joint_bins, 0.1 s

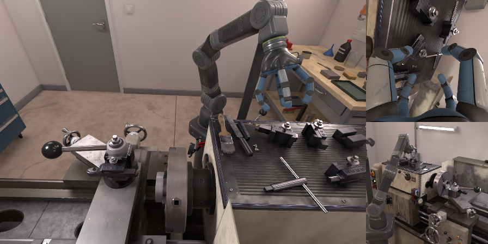R joints 14 25 100 61 149 -82 -133, 319 431 350, 24 58 -78, 84 28 46, 83, tips 0 -50 146, 50 0 147, 0 50 147, -50 0 147. Camera 865 540 633, -58 -53 -62, -70 71 5

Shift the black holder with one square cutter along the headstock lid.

98 135 110 108 120 113 127 142 128 128 128 128 128 128 128 128 128 128 128 128
